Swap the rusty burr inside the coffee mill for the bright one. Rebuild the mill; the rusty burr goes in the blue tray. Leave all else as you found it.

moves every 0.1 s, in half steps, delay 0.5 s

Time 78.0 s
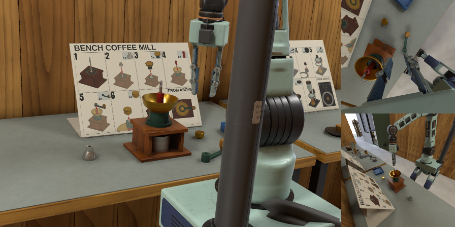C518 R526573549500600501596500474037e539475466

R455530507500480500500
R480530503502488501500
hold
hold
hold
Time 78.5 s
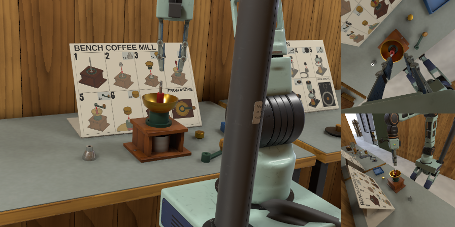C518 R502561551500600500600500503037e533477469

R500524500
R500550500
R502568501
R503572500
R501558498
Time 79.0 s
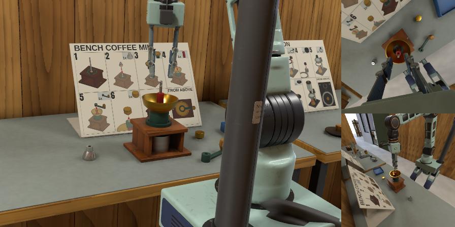C518 R498566552500600500600500510037e531478472

R500536500500500500500
R500516500
hold
hold
R500500500500500500477
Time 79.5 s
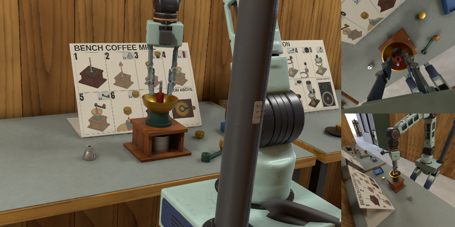C518 R498581552500600500600500510037e529479475

hold
hold
hold
R500500500500500500494
hold
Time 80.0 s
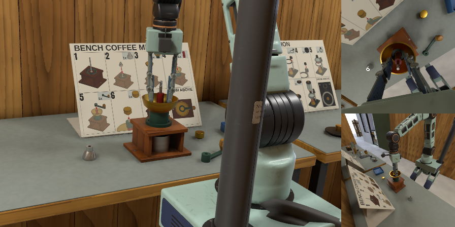C518 R498584552500600500600500510037e528480476

hold
hold
R500476500
R500452500
R500432500
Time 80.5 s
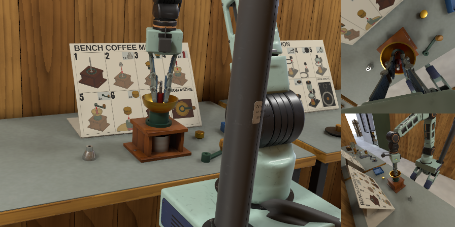C518 R498584552500600500600500510018e528480477

R500422500
R500418500
R501420498
R508436481
R515460462
R524492436
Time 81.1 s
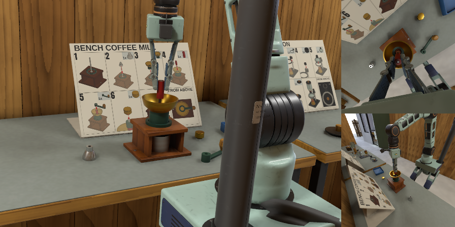C518 R498573552500600500600500510018e530479474

R531524419
R531552419
R530570428
R525582442
R520590448
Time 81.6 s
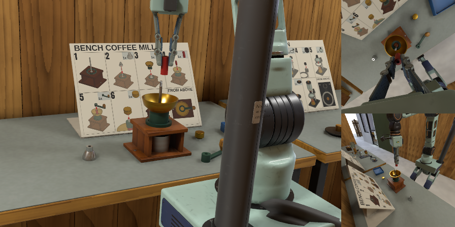C518 R501556546500600501600500510018e533476467

R515594459
R512598469
R509602477
R507602483
R505594489
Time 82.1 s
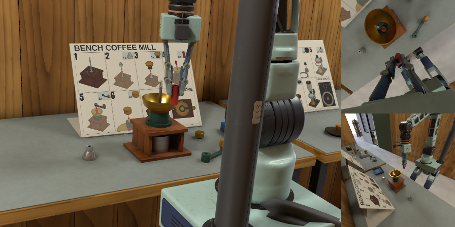C518 R509574527500600500600500510018e541472452

R505586494
R501562498
R500540500
R498526499
R500516500
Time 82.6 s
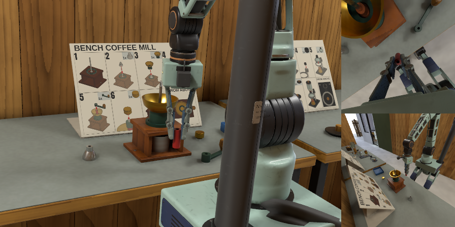C518 R511601520500600499599500510018e538473458

R500508500
hold
hold
R500500500500500500520
hold
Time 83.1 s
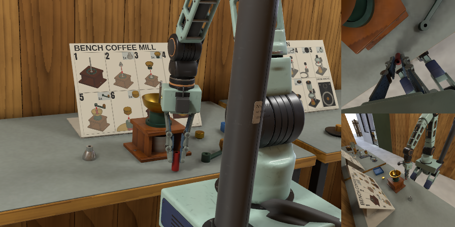C518 R511615519500600500599500510018e532476468

hold
hold
hold
hold
R500486500
R500458500
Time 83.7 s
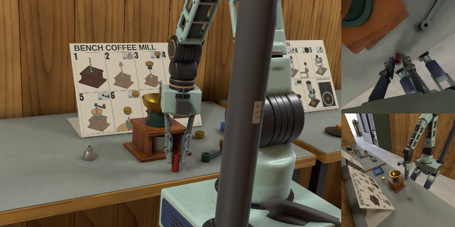C518 R512615519500600500599500510029e532477469

R499428502500500500503
R496410505
R493402513500500500532
R492400521
R488400533498500499540
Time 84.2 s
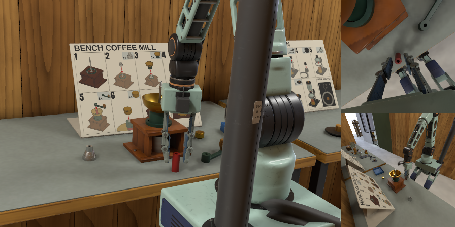C518 R511613519500600500599500510038e533476468

R483406544498500499540
R476410557498500499540
R474422567498500499540
R470436579
R466452589
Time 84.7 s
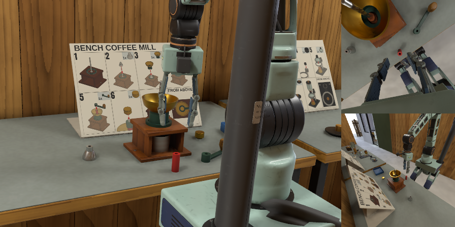C518 R510588523500600501599500510065e540472454

R468480583
R473514565
R485536538
R493540517
R499538504
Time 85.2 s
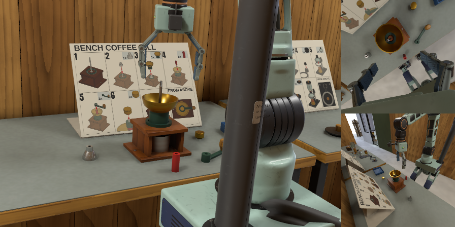C518 R503566540500600500599500510126e537474460

R500534500
R501524498
R500510500
hold
hold
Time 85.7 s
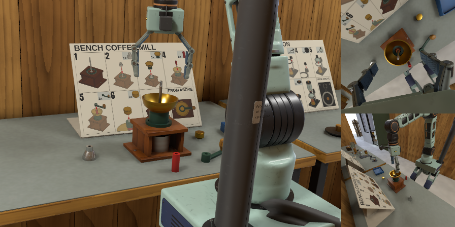C518 R498571552500600499600500510126e530479474

R500516500
R500532500
R500544500
R500544500
R500536500
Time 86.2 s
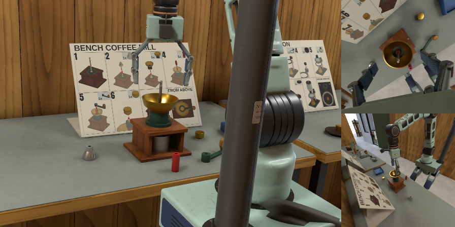C518 R498575552500600500600500510126e530479474

R500524500
hold
R501502498
hold
R500500500500500500471
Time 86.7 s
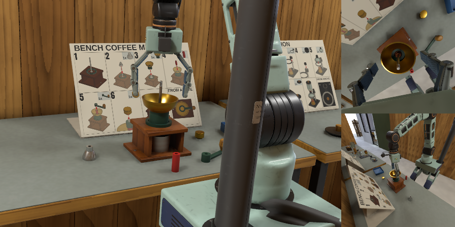C518 R498584552500600500599500510126e528480477

hold
hold
hold
hold
hold
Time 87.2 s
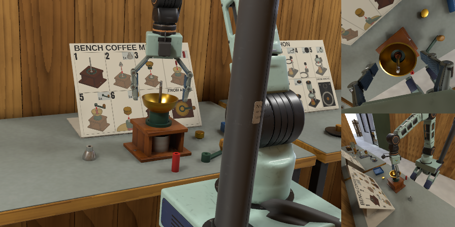C518 R498586552500600500599500510126e528481477

hold
R500500500500500500491
hold
hold
hold
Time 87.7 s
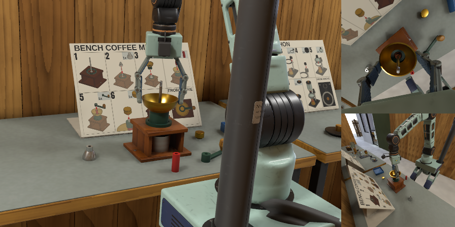C518 R498587552500600500599500510103e528481478

hold
R500476500
R500450500
R499426502502500501500
R500414500
R500410500
R500414500
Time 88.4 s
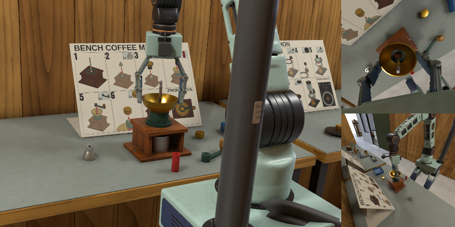C518 R498586552500600500599500510102e528481478

R499414502
R500418497
R491430481
R481450462
R468488435
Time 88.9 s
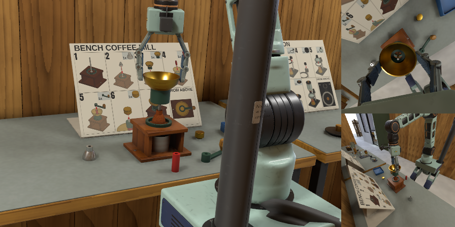C518 R498568552500600500600500510102e531478473

R461526418
R460552412
R461564418
R465576425
R469584431
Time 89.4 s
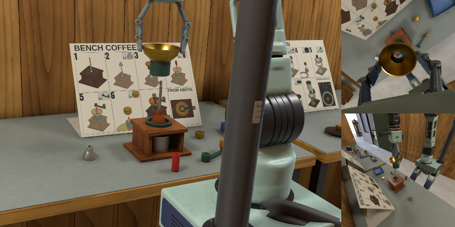C518 R496549548500600500600500510102e533476468

R473588441
R477594449
R482600460
R486600468
R491596479
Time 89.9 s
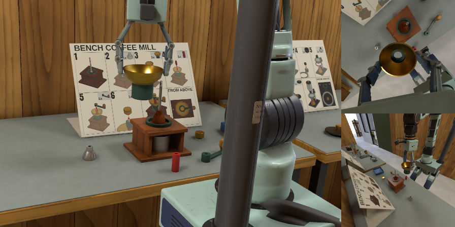C518 R486564526500600501600500510102e536473456

R495586489
R498564496
R501542498
R500520500
R502512501
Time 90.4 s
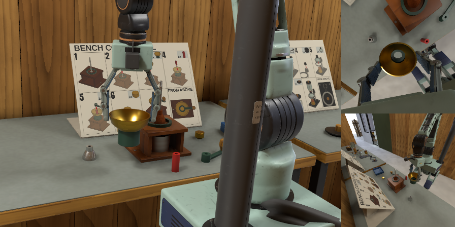C518 R480591513500600500599500510102e531474459

R500506500
hold
hold
R500498500
hold
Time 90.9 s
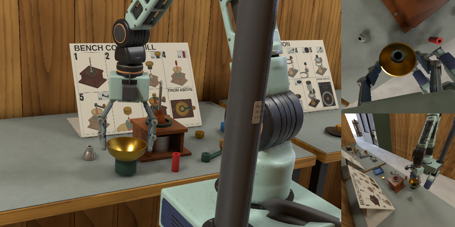C518 R479607512500600500599500510102e524477466

hold
hold
R500500500500500500523
hold
hold
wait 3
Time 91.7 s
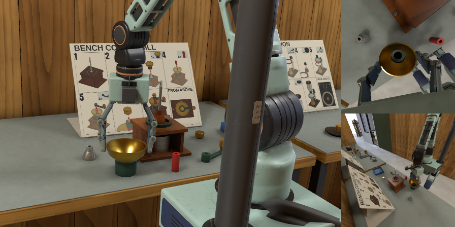C518 R479608512500600500599500510102e524478466

R500490500
R500468500
R503444502
R506424509
R510412524500500500473
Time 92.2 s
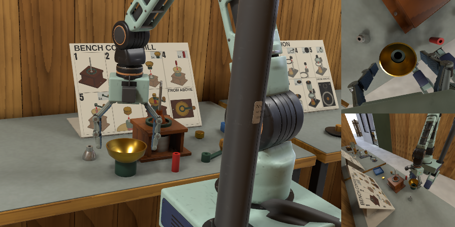C518 R479608512500600500599500510126e524478466

R518414537
R524416549498500499460
R526422556498500499460
R528428564500500500460
R531434569500500500460
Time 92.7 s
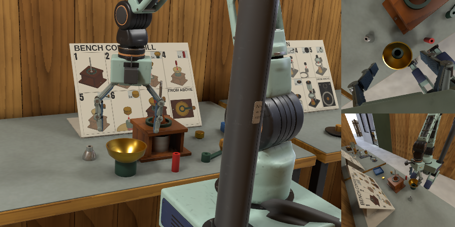C518 R480594513500600501599500510125e529475461

R535442575498500499464
R537448578
R537460578
R537480576
R530502564
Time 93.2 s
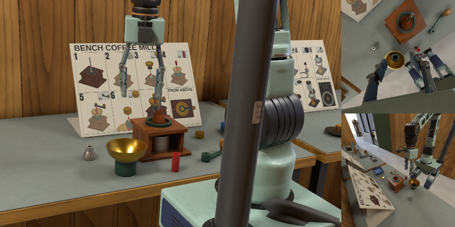C518 R487572528499600500599501510064e534474459

R518520540
R509526519
R503516507503500500500
hold
hold
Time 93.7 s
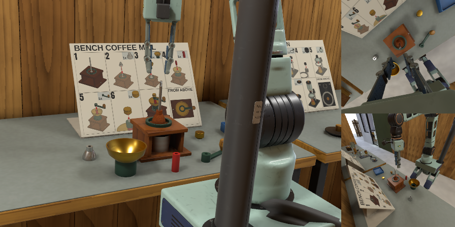C518 R497562548500600499599500510036e532476468

hold
R498524499
R500548500
R500570500
R501580498
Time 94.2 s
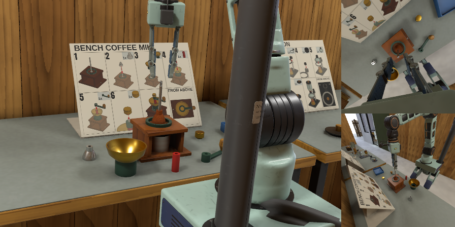C518 R498566552500600500599500510036e531478473

R501584498
R500576500
R500552500
R500534500
R501516498
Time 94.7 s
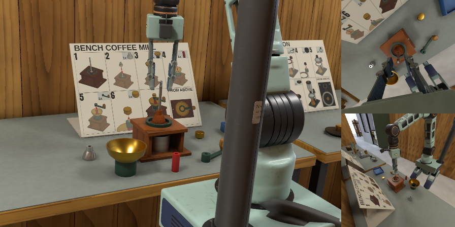C518 R498577552500600500599500510036e530479474

hold
R500498500
R500500500500500500476
hold
hold
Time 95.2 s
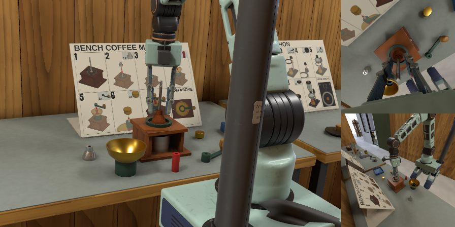C518 R498593552500600500599500510036e527482480

hold
hold
hold
R500500500500500500493
hold
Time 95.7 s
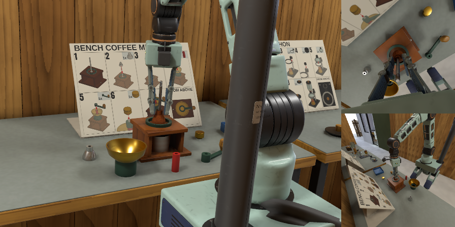C518 R498593552500600500599500510021e527482480

R500500500500500500504
hold
hold
hold
hold
R500476500
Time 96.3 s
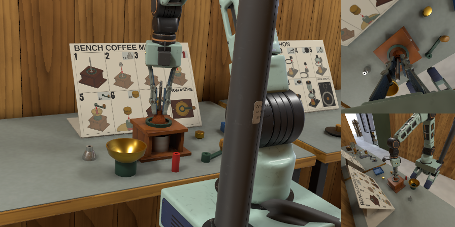C518 R498593552500600500599500510016e527482480

R499452502
R500430500
R500422500
R500418500
R499418502
R500418500
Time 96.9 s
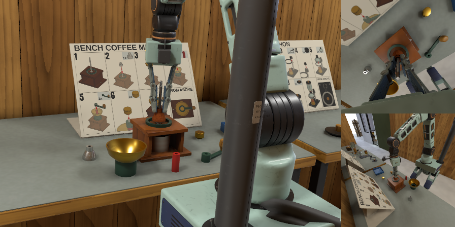C518 R498589552500600500599500510016e528482479

R503420502
R516430512
R534446525
R560478540
R577506553
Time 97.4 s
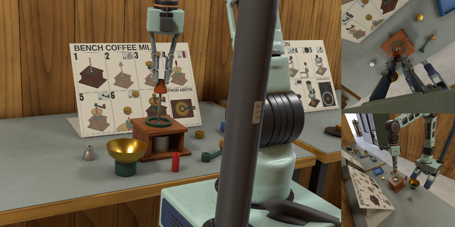C518 R498568552500600500599500510016e531478473

R587524560
R587534558
R585540556
R579544554
R580548553
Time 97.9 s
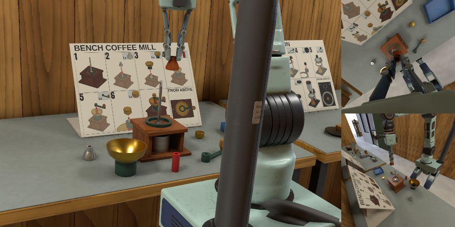C518 R508555558500600500599500510016e533478474

R580550553
R580554553
R576556552
R574558551
R574560548
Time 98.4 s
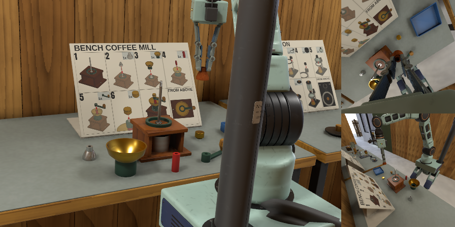C518 R531565574500600499599500510016e537484486

R572564547
R569566547
R563570543
R556572538
R539564528
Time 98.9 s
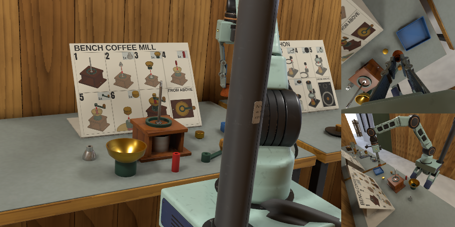C518 R552581588500600499599500510016e543494501

R521548515
R506522505
hold
hold
hold
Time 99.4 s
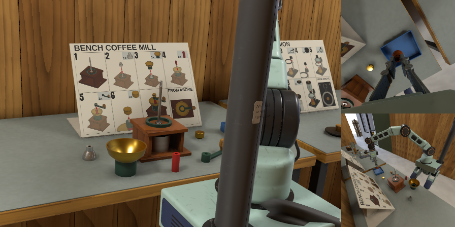C518 R569600599500600499599500510016e552509515

hold
R500514500
R500530500
R500538500
R500532500
R498524499
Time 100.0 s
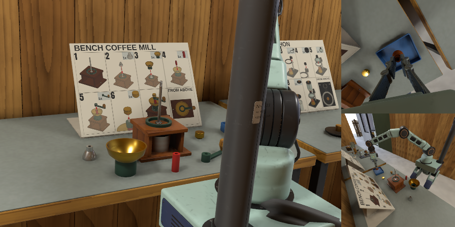C518 R571604601500600500599500510016e553513517

R500514500
R500510500
R500510500
hold
hold
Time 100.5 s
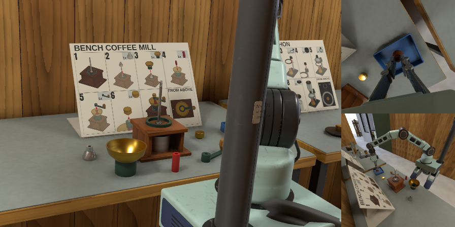C518 R571611601500600500599500510016e553515519

R500504500500500500520
hold
hold
hold
R500498500
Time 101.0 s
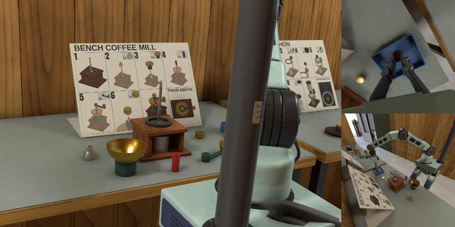C518 R571614601500600500599500510016e553516519

hold
R500490500
R500476500
R486460499
R461450496
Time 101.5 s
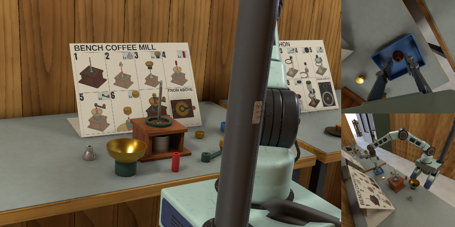C518 R571614601500600500599500510036e553516519

R431450493
R409456486
R396464480
R394470476
R391474471
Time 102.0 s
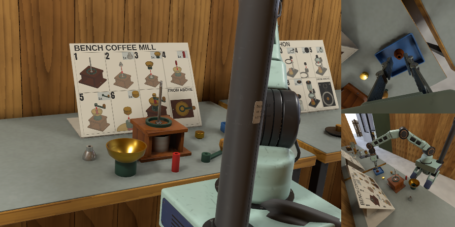C518 R569608601500600500599500510036e553514518

R394478466
R395480461
R396482457
R399486455
R399488452
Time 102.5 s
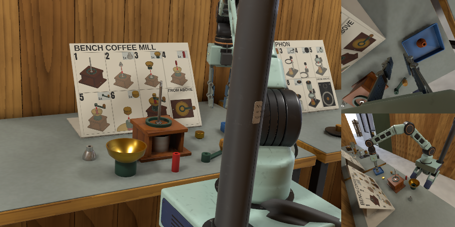C518 R543598596500600501599500510036e541505511

R398490446499500502503
R402492442
R407494441
R405496437
R409500435
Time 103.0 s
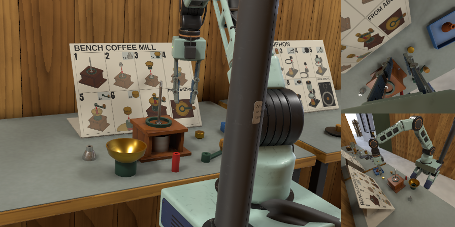C518 R514593584500600501599500510036e529497502

R411502429
R412506424
R418510426
R421518421
R425524419
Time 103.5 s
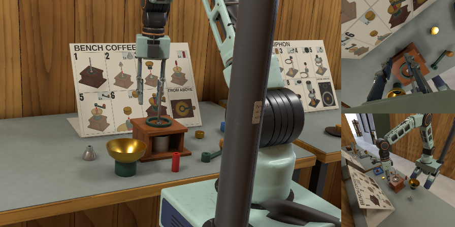C518 R488591568500600500599500510039e520492492

R432534419
R438546421
R456554438
R476552465500500500500
R490540483
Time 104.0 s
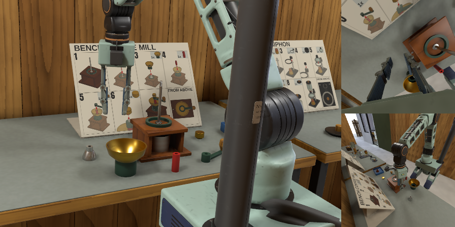C518 R465595547500600500599500510039e512489482

R496516495
hold
hold
hold
R500516500
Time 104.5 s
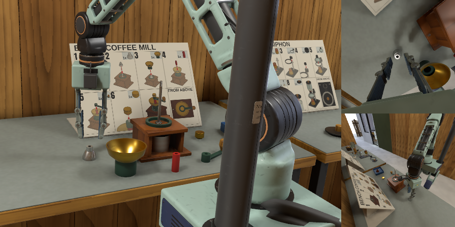C518 R453607531500600500599500510039e505490478

R498532499
R498534499
R498526499
hold
R500504500
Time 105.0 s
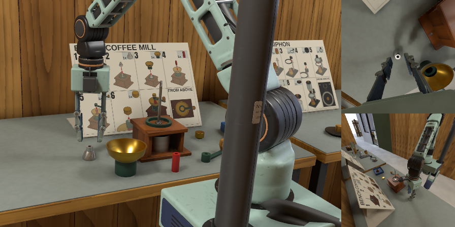C518 R453608531500600500599500510039e504490478

hold
R500500500500500500472
hold
hold
hold
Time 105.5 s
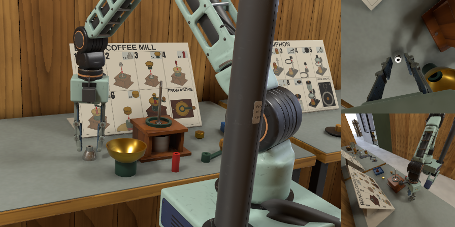C518 R453615531500600500599500510039e502493480

hold
hold
R500500500500500500492
hold
hold
hold
